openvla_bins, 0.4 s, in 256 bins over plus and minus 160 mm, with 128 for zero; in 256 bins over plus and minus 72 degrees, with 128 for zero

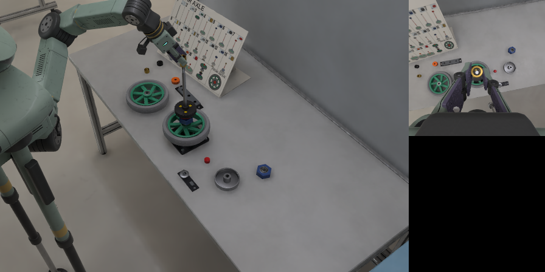R -78 -253 1481, 46 42 78, 40 68 -61, 21. Base. Camera 1334, 0 -66 -75

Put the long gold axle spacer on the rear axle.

129 155 158 128 128 128 27 128 128 128
